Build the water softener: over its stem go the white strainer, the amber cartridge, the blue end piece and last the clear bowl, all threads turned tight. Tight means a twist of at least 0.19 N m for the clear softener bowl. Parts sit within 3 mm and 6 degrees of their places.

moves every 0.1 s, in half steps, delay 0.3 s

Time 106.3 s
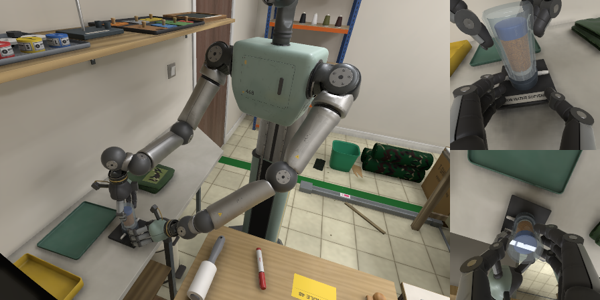C532 R419676410500600500511500599050t500466645i523523646m500533647r477525646e462630478 L431697405417547531544522587066t500543645i523459646m500459646r477459646e553622401

R499498502502584501500e494494492 Lt500500499
R499498502502566501500 Lt500500499
R499498504500536500500 Lt500501500
R499498502500512500500
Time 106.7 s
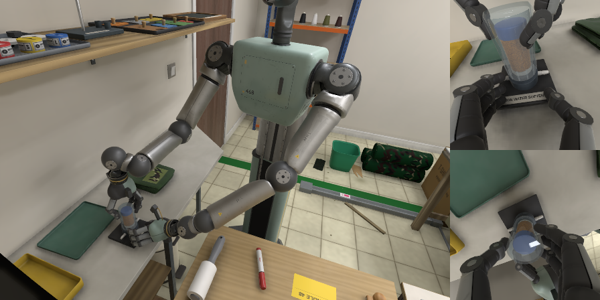C532 R419676410500600500576500564050t500466645i523523646m500534647r477525646e461629478 L431697405417547530544522587065t500542645i523459646m500459646r477459647e553622401

hold
Lr500498500
Rt500512498i500495499m500494499r500494499
Rt500504500i500498500m500498500r500498500
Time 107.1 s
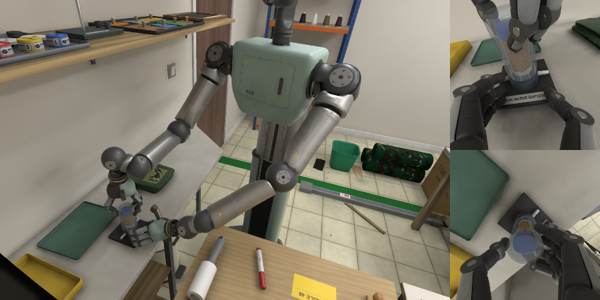C532 R419676410500600500589500545050t500466645i523524646m500534647r477525646e460629478 L431697405417547530544522587065t500542645i523459646m500459646r477459647e554623401

Rt500499500i500501500m500501500r500501500
hold
Rt500499500r500501500 Lt500501500
R499498502t500499500i500501500m500501500
R499498502500496500500t500497500i500503500m500503500r500503500
R499498502500474500500t500493500i500510500m500507500r500509500
R501498503500446500500t500492500i500515500m500508500r500516500
R504498501500420500500t500494500m500505500r500516499
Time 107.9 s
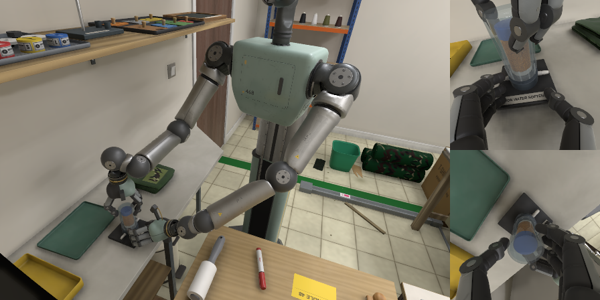C532 R418676410500600500589500546055t500464645i523527647m500537647r477528647e460629478 L431697405417547530544522587065t500542645i523459646m500459646r477459647e553622401

R504500501500404500500t500498500i500507500m500501500r500507500 Lt500501500
R502500501498396499500m500499500r500501500
R503498499498394499500m500498500r500497500
R502498501500394500500 Lt500502500
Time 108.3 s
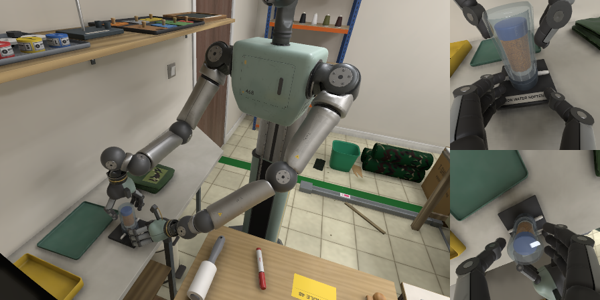C532 R418676410499600501552500586068t500457645i523540647m500543647r477544646e464631479 L431697405417547530544522587065t500542645i523459646m500459646r477459646e553622401

R502498501500394500500
R502498501501394498500
R502498501498394499500
R504500501498396499500
